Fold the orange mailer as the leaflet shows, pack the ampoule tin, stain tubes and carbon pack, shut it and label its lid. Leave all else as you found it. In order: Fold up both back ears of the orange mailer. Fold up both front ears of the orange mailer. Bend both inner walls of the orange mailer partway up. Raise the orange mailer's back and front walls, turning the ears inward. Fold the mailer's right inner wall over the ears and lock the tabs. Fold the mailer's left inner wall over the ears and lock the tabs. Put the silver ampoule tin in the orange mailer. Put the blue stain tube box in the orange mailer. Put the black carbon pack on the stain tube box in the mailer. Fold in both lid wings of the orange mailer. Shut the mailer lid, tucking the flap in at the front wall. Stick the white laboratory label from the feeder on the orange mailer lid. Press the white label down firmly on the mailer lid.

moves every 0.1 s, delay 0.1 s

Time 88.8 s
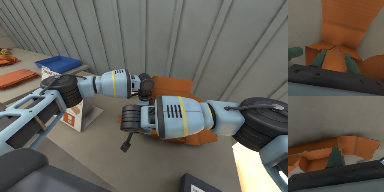C540 R498609319509593537403500524000e568547286 L499614344498600492524508597056e430551322

R523486479490500502500 L501515504507501498500
R533491483491500504500 L500515503
R545496489492500505500
R551499491492500506500 L500516501
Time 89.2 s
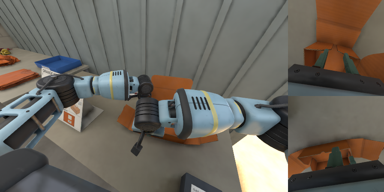C540 R509603310505597525403499524000e581544283 L500614346501600502524498597046e428550322

R551499491492499507500e555502472
R550499491492499507500 L500515501499500500500
R550499492492500506500
R550502492493500506500
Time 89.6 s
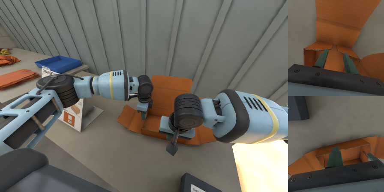C540 R533602305494599513403491524000e610547267 L500614346501600503524497597046e427550322

R550505492494499507500
R550510492496499507500
R549514493498500507500e534506455
R547518494500500508500
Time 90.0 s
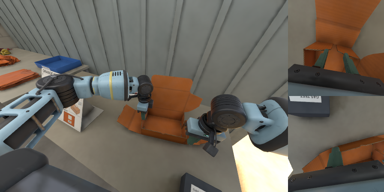C540 R552604301485599506404484523000e623550254 L500614346501600503524497597046e427550322

R546520495501500508500
R545522495501500508500
R545522495501500507500
R545522495502500507500
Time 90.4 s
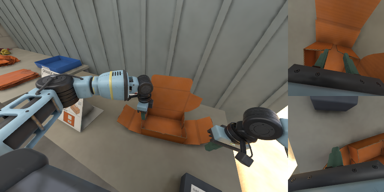C540 R571611297473596507407472523000e633554234 L500614346501600503524497597046e427550322

R543521495502500507500
R527514498501500505500
R510505501
hold
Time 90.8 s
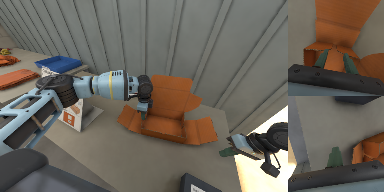C540 R588619295464593510410463522000e637556220 L500614346501600503524497597046e427550322

hold
hold
hold
R499501502
hold
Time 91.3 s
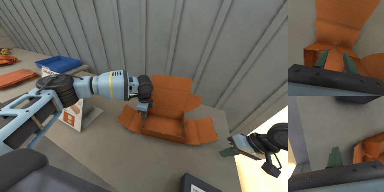C540 R588619295464593510410463522000e637556220 L500614346501600503524497597046e427550322

hold
R500502502
hold
hold
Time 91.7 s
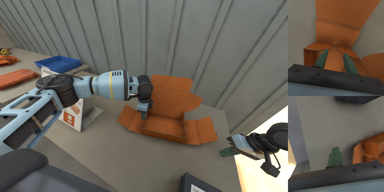C540 R588619295464593510410463522000e637556220 L500614346501600503524497597046e427550322

R506502524e495499519
R510503546 L499514500
R507502555499500499500 L500513500
R500500550499500498510 L499512500
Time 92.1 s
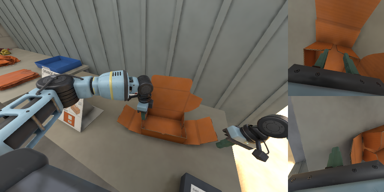C540 R590620307464593509410463522000e635557228 L500614346501600503524497597046e427550322

R487490541501501496507 L499511500
R476480532503502494511 L499510500
R468471525506502493500e489484523
R466468521508503492514e490480520
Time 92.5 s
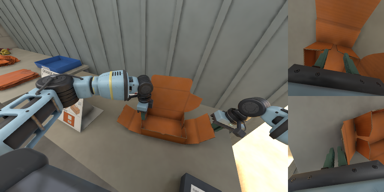C540 R582612324471595513408469523011e627555246 L500614346501600502524497597047e427550322

R467472519509503489500
R469479519510503486514
R471486518509503484500
R472493516508502484515
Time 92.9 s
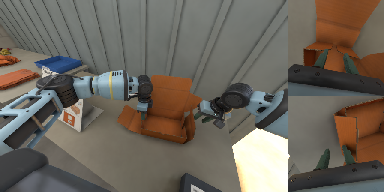C540 R570603331488596526405482524038e622549254 L500614346501600502524497597047e427550322

R472504515508501485500
R472514515508500486514e472499527
R477523512506500491500e476506521
R483529509503500497495e484513513
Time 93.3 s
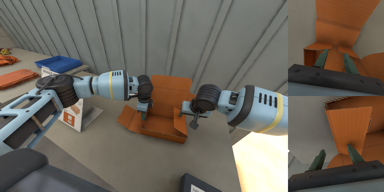C540 R558605337509593536403500524066e612547265 L500614346501600502524497597047e427550322

R491535505e491517506
R497536502500500501482
R502533500
R505531499500500500484
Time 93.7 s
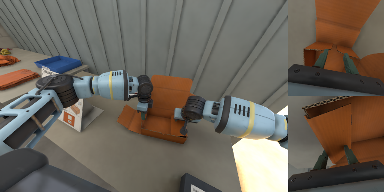C540 R555618339510592538403500525043e607553269 L500614346501600503524497597046e427550322

R506522499
R504512499499499500490
R506505499499500500488
R504502499499500500490
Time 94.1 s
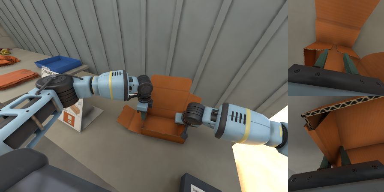C540 R557625338510592539403501524021e607557268 L500614346501600503524497597046e427550322

R504502499499500500490
R503502500499500500492
R503502500499500500493
R501502500499500499494
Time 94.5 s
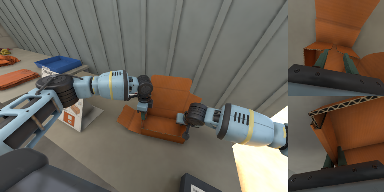C540 R559625337509592539403500525009e609557267 L500614346501600503524497597046e427550322

R500502500499500499495
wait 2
R500510500499500500507
R500518500e497506502
R500524500
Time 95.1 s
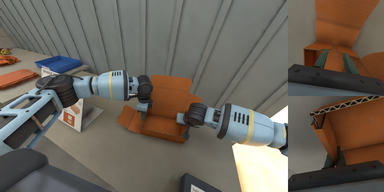C540 R559626338510592539403500525009e609558267 L500614346501600503524497597046e427551322

R500525500499499500507
R500523500
R500522500
R500522501
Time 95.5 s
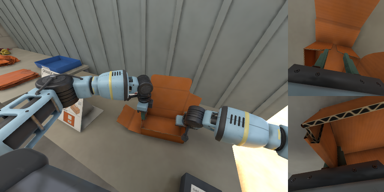C540 R559629338510592538403500525009e608559267 L500614346501600503524496597046e427550322

hold
R501520501
hold
hold
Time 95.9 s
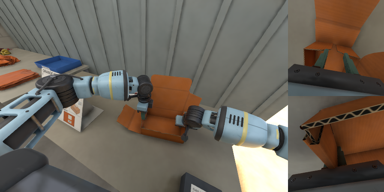C539 R559630338510592537403500525009e608559268 L500614347502600503524496597046e427550322

hold
hold
hold
R500522502 L500508500497500501504
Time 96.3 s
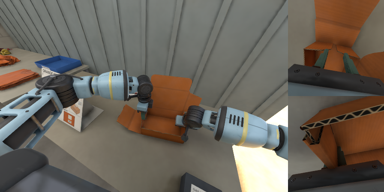C539 R559630337510592537403500525009e608559268 L500614347502600504524496597046e427550322

R500524503 L500506500
hold
R500524503
L501507500
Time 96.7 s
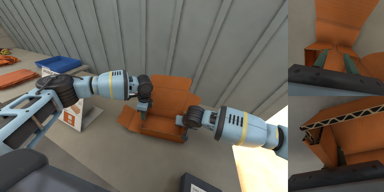C539 R559630338510592537403500525009e608560268 L500614347501600503524497597049e427550322

hold
hold
hold
hold
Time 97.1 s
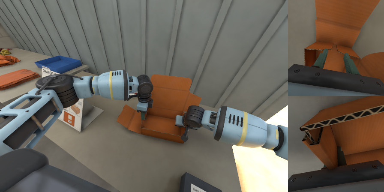C539 R559630338510592537403500525009e608560268 L500614347501600503524497597049e427550322

hold
hold
hold
hold
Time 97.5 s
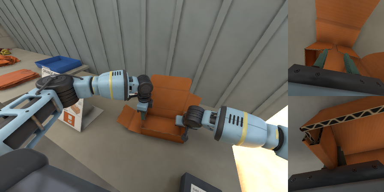C539 R559630338510592537403500525009e608560268 L500614347501600503524497597049e427550322

hold
R500517503
R500511503
R499505503
R499500504
R499503504
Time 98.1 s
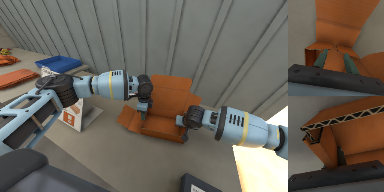C540 R559630337510593537403500525009e608559267 L500614346501600502524498597049e427550322

R499508503
R499513501e497503501
R499517501
R500522501
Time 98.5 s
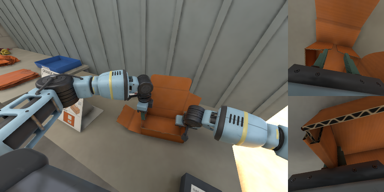C540 R559630338510592537403500524009e608559267 L500614346501600502524498597049e427550322

R500525501
R500526501
hold
hold
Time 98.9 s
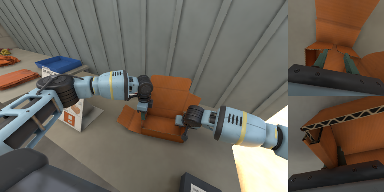C539 R559630338510592537403500524009e607559268 L500614347501600502524497597049e427551322

R500526500
R499526500
hold
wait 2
R499514502
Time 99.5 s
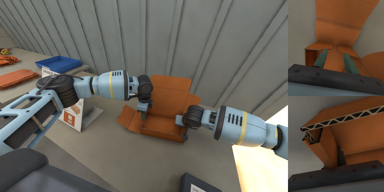C539 R559630338509593537403500524009e607560268 L500614347501600502524497597049e427551322

R499504503502499499500
R499502504
R499502504
hold
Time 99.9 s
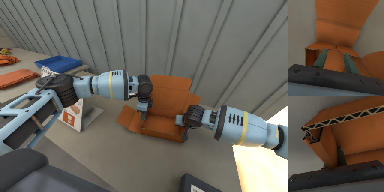C540 R559630338509593537403500524009e607559267 L500614346501600502524498597049e427550322

hold
R499503502502499500515
hold
hold
hold
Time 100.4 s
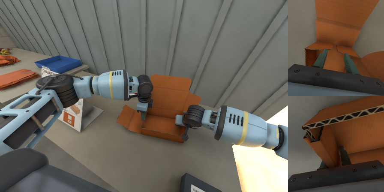C540 R558630338509592538403500523024e608559267 L500614346501600502524498597049e427550322

R501503501500500499500
R501502501
R501500501
R500498501
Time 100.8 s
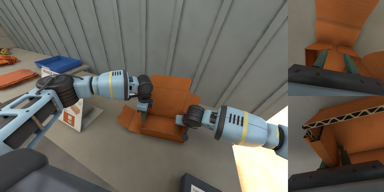C540 R558629338509592538403500523024e608559267 L500614346501600502524498597049e427550321

R500497501
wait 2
R501501501
hold
R503502499499500497500
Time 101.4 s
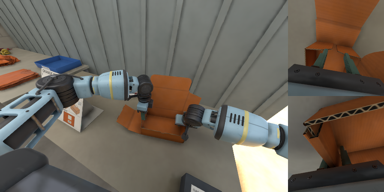C540 R558628338510592538403501523024e608559267 L500614346501600502524498597049e427550321

R507503497498500490500
R508505498498500489500
R505509499499500494500e494498505
R502513500
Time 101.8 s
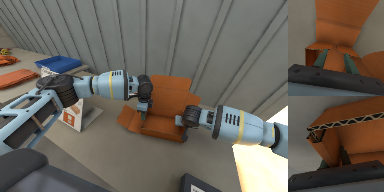C540 R560629337519591536403511523024e606558269 L500614346501600502524498597049e427550321

R502518500
R502520500
R503519500
hold
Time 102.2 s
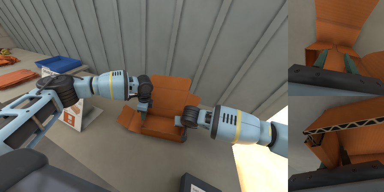C540 R560630338519592535403511522024e605558270 L500614346501600502524498597049e427551322

hold
R499511502503500503483 L499489497
R496506503504500508476 L495472494499497501491e493482500
R496504503504500507500 L481466496500485500500e478479497
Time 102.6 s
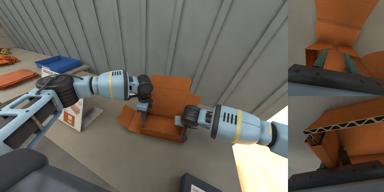C540 R560630337516592535403509522020e606558269 L499613345501600501524498597050e427550322

R499504503503501503500 L464473498499473500488e466485494
R500503502 L453481500498465499500e457491490
L450489501497462499489e453495486
L449497502496461497500e451500482
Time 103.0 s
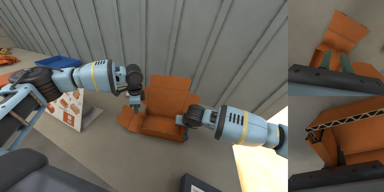C540 R558630337509593536403500523009e608559267 L486600343501600501490499599028e413543319

L448506503495461494492e450506478
L448514504493462492500e449511473
L450520504492463490492e453513470
L458528505492464489500e461515471
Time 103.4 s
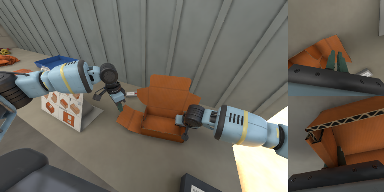C540 R558630337509593536403500523009e608559267 L464602344510599496438509578009e392545309

L471535504491466489500e471514476
L496546504490471489500
L519550504491477490500
L534532507494485495500
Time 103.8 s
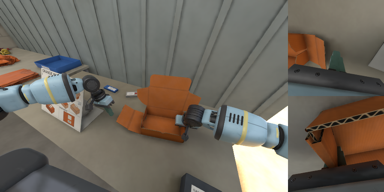C540 R558630338509593536403500523009e608559267 L452616346529595493412530536000e380551300

L539506510498493500510
L539481508502497501507
L537466503505498502516e518485514
L540459500510498503500e519478514
